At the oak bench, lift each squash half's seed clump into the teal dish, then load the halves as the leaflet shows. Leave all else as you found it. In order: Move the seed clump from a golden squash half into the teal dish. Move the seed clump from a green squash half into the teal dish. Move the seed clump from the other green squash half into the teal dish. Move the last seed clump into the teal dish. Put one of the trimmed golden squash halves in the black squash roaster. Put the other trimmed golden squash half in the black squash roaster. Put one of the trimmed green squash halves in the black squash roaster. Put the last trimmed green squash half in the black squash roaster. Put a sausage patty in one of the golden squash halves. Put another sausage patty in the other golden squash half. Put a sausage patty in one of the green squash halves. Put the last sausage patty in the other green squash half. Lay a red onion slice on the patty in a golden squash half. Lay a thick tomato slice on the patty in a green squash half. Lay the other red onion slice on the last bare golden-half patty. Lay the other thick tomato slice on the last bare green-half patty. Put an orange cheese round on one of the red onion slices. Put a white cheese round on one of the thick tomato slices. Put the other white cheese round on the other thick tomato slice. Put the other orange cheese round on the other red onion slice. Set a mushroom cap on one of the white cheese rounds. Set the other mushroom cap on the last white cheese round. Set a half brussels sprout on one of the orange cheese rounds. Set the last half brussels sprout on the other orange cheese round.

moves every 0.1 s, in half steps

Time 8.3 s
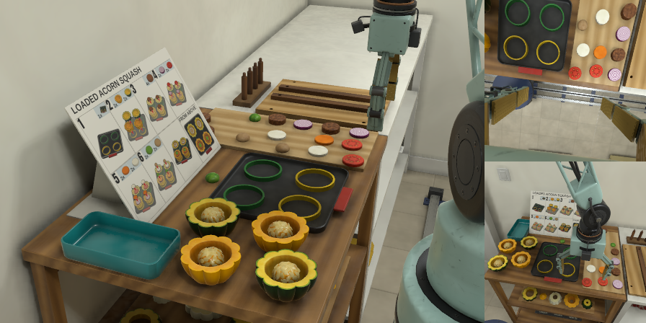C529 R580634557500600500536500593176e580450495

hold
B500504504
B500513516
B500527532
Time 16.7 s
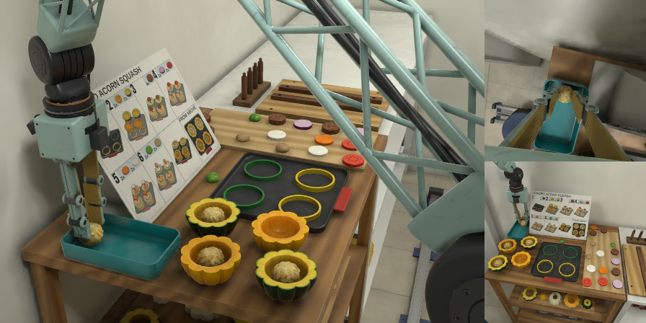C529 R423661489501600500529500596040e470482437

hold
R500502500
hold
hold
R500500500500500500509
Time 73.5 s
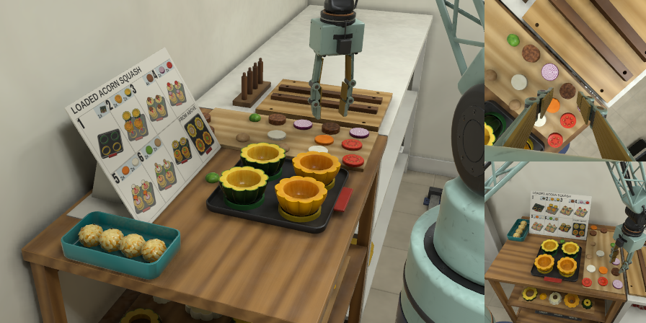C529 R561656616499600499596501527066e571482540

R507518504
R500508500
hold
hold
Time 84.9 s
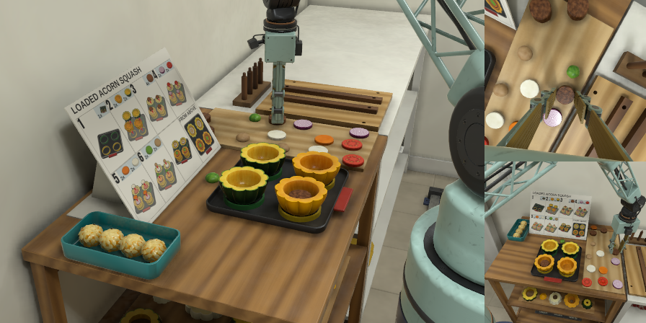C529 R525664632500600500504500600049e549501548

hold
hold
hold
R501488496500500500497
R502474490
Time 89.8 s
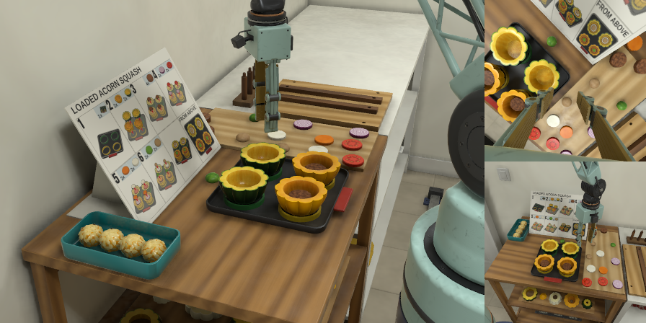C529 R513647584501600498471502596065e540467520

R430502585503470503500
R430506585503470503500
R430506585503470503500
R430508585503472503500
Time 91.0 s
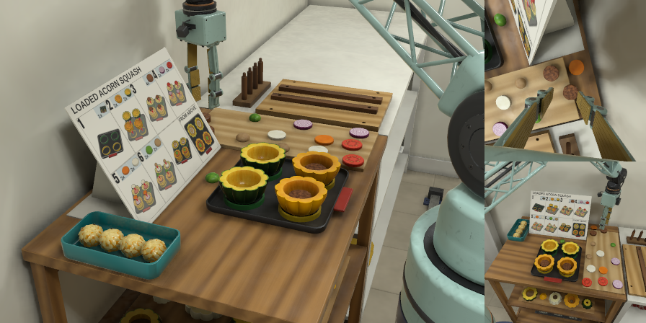C529 R472653632502600498428503570065e518512542

R486532517
R496520507
R502510500
hold
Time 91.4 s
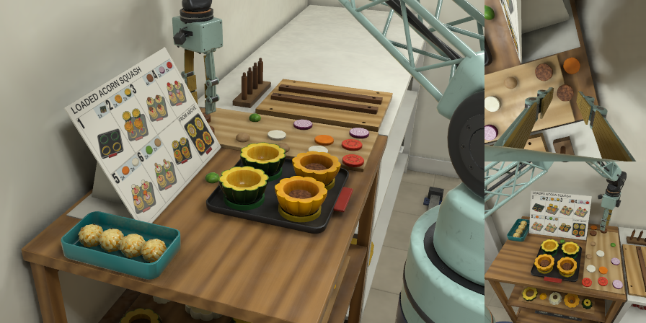C529 R470658634501600500428501570065e517516543

hold
hold
R502514502
R503526503
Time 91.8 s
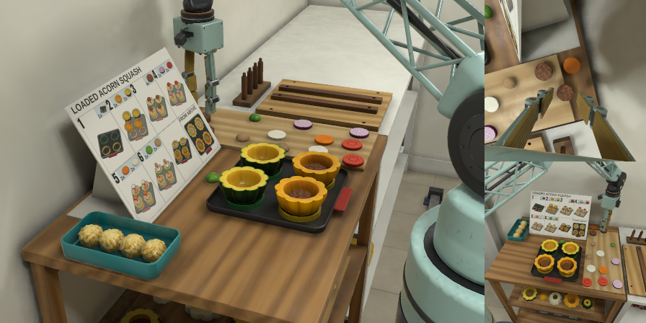C529 R470659634500600500428500570065e518516543

R503530503
R502522502
R500512502
R500508500
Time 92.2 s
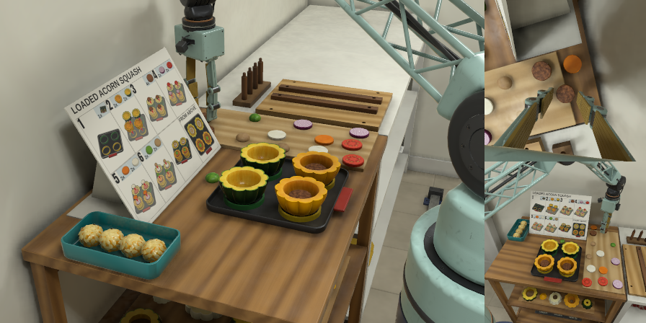C529 R471664635500600500428500570065e517519544

hold
R500500500500500500481
R500502500
hold
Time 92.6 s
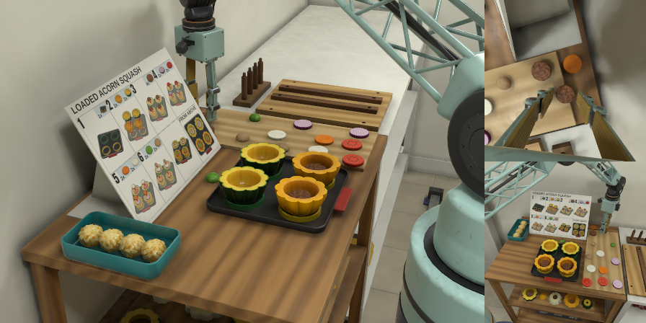C529 R471664635500600500428500570060e517519544

hold
hold
hold
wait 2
R503488497
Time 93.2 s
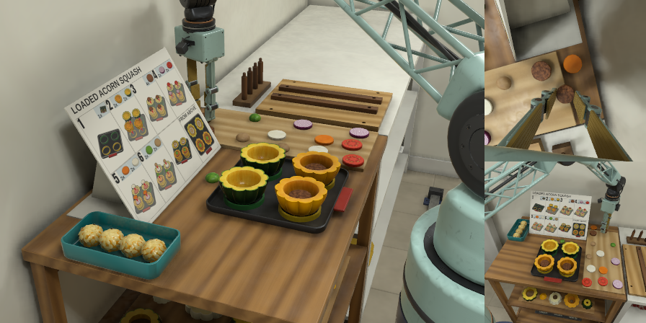C529 R471664634500600500428500570048e517519544

R508474492
R524464475
R543462456
R558466435
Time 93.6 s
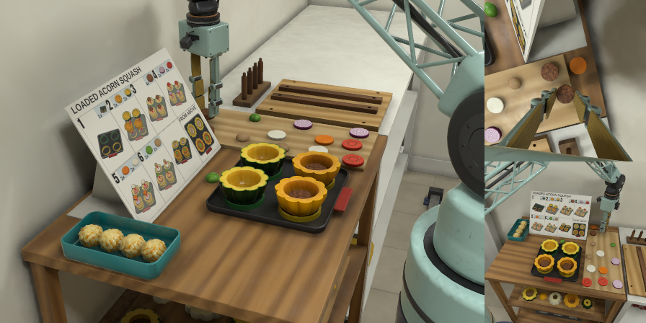C529 R475659630500600501428500570048e520509541

R563466418
R562474405498500500500
R559476402
R555480400
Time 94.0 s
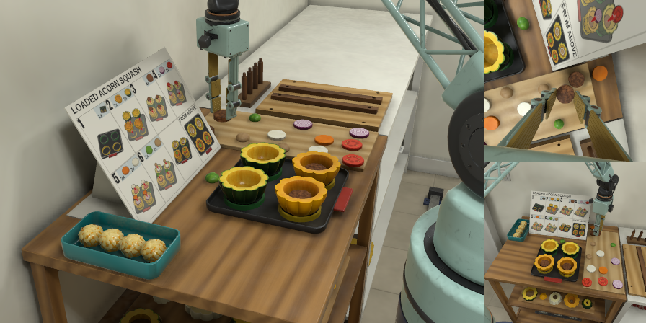C529 R488653612499600502428497570048e527488532

R552482397
R544484393
R539484392
R533486389
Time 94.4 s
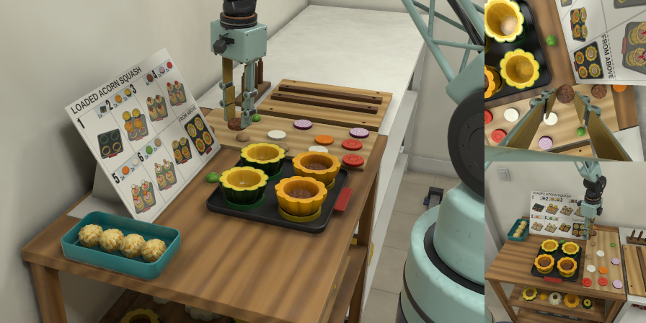C529 R498649590499600503428497570048e532473521

R527488387
R521490386
R516490385
R510492383
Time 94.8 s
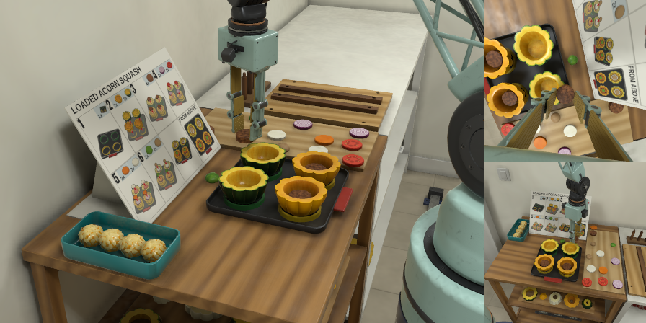C529 R503647567499600503428498570048e533462510

R503494384
R495500384
R490504387
R486512397
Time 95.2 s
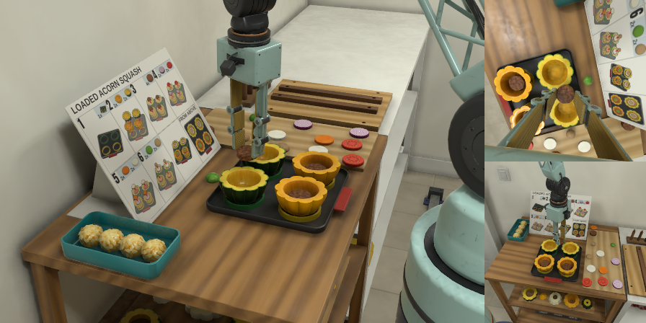C529 R502647543499600502428498570048e529455500

R485520413
R488530444
R492538474
R497532493
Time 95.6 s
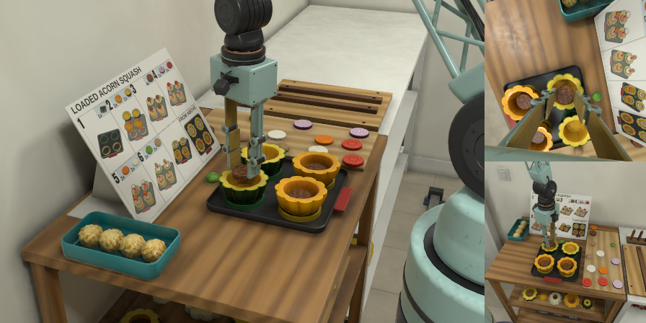C529 R500652530500600502428499570048e523456497

R498520500
R500508500
hold
hold
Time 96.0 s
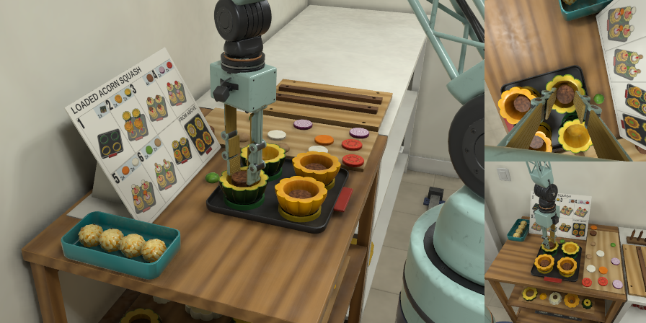C529 R500655530500600500428500570048e522458499

hold
R500500500500500500517
hold
hold
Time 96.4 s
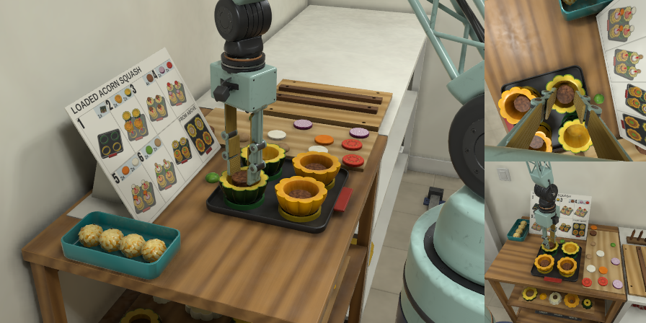C529 R500655530500600500428500570053e522458499

hold
hold
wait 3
R500484500
R500464502
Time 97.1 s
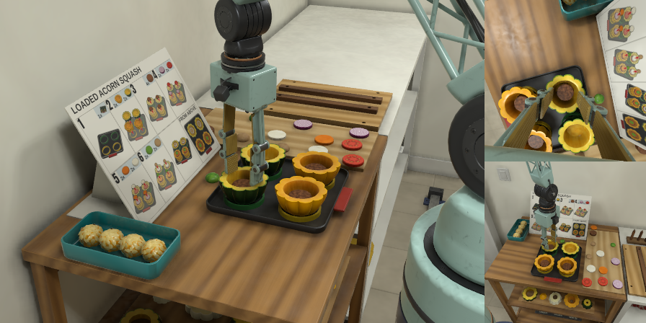C529 R500654530500600500428500570065e523458499

R501438506
R501422513
R502408529498500502500
R502404546
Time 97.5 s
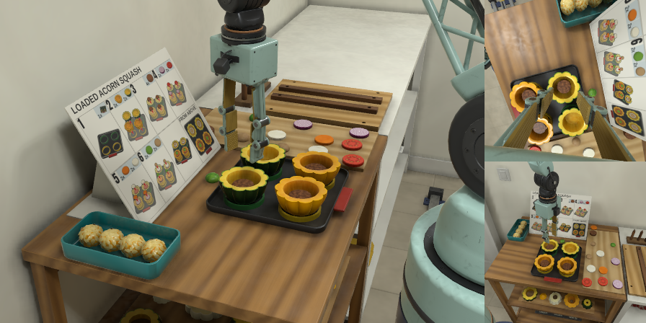C529 R500639533499600500428499570065e530448490

R506414567
R508428584498500500500
R506446600
R505462608498500502500
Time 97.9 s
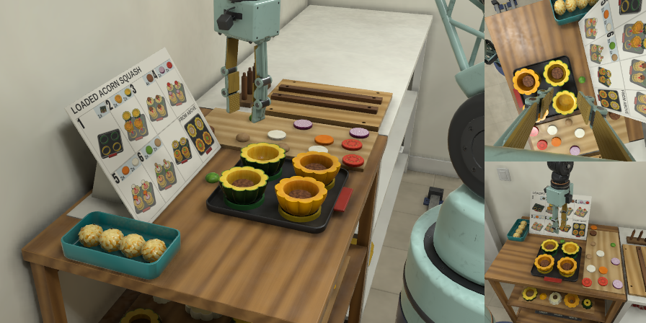C529 R501623549499600499428500570065e539444489

R499476613
R497486614
R490494617502500500500
R484502615
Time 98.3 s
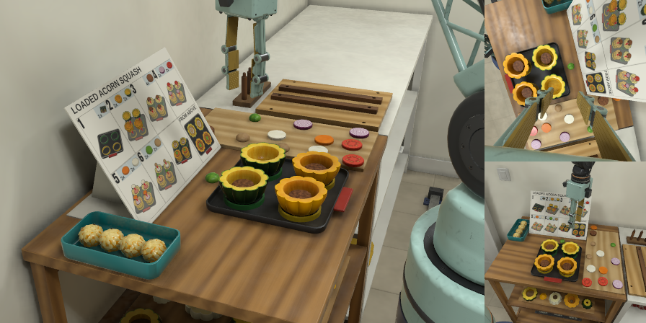C529 R500619571498600497428501570065e540451500

R475512613502500502500
R463522609
R455532603
R446540595503502503500
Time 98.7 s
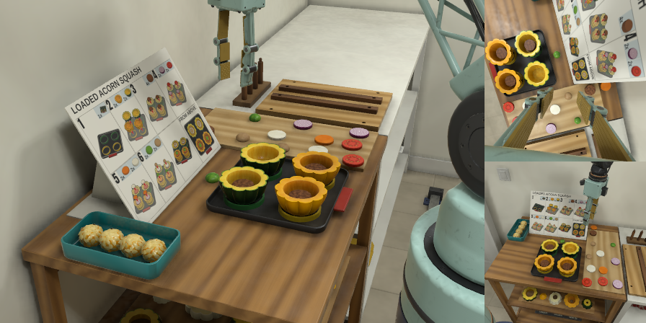C529 R494622593498600495428502569065e536464515

R438552583
R435566571
R436582555503500503500
R441592542
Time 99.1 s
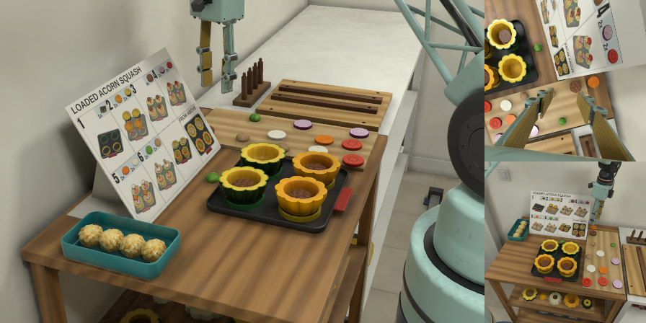C529 R481634608498600494429502570065e527482527

R455596527
R467594517505500505500
R482580508
R491564504
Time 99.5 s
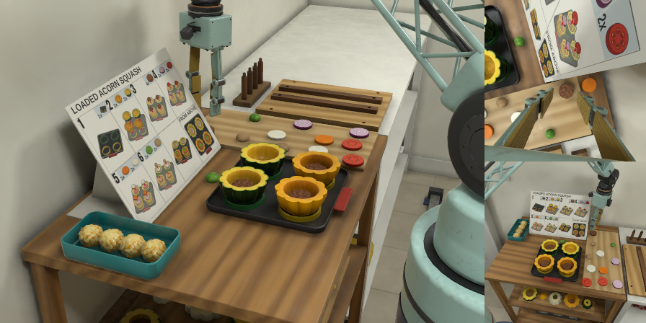C529 R474652612497600494428502570065e521496534

R496542499
R500526500
hold
hold
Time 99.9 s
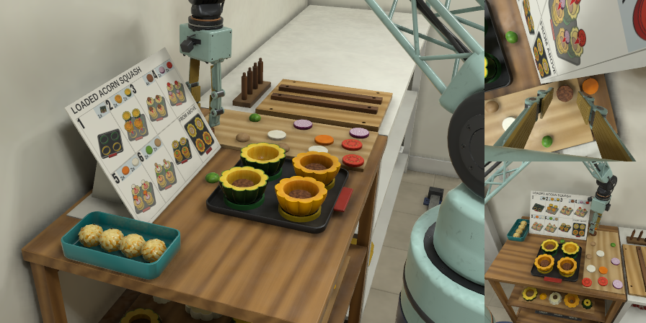C529 R474658612496600495428500570065e520499535

hold
R502514502
R503528505
R503532503
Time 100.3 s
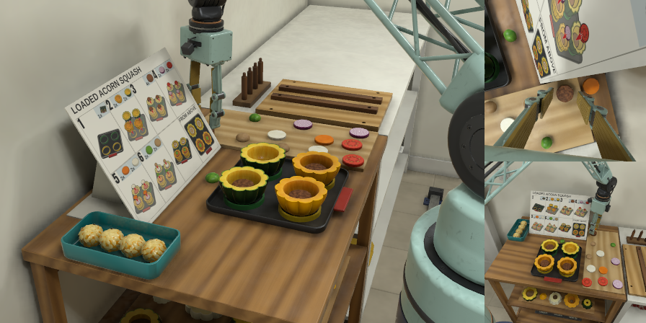C529 R474661613496600496428500570065e520501536

R502522502
R500512500
R500510500
hold
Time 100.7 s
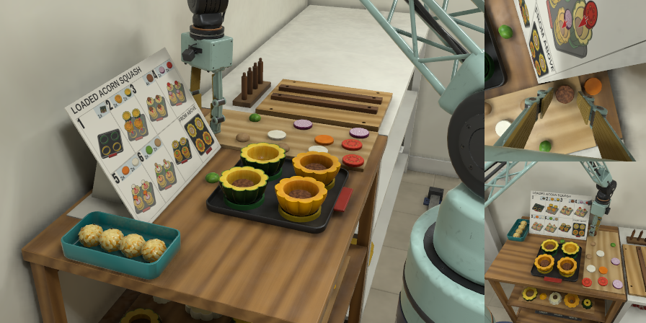C529 R474664613495600496428500570065e520503537

hold
hold
R500500500500500500481
hold
hold
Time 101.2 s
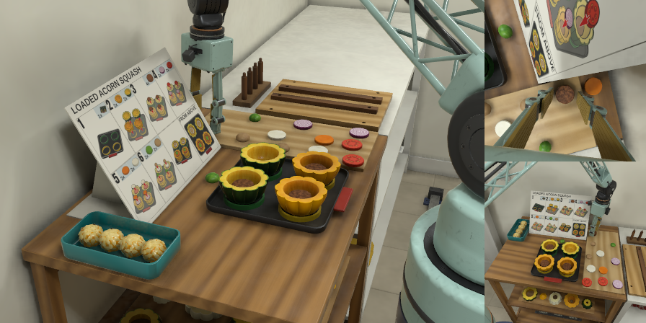C529 R474664613495600496428500570059e520503537

hold
hold
hold
hold
R500500500500500500497
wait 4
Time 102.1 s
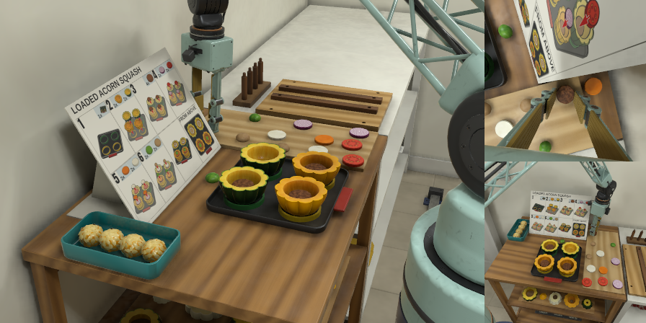C529 R474664613495600496428500570048e520503537

hold
R502486500
R508472500
R529458498
R552454495
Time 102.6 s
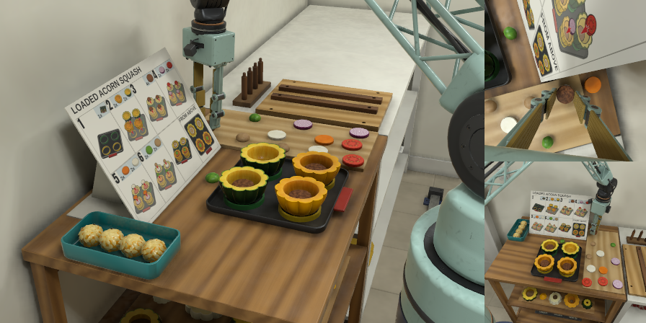C529 R476660613495600496428499570048e522499536

R577452486500500498500
R591452469
R593460449501500496500
R587464433
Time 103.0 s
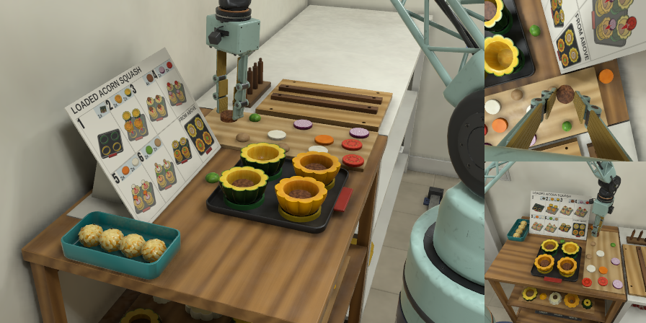C529 R494650607496600498429498570048e533484531

R572470418499500494500
R560476405499500494500
R544480393499500494500
R533486389
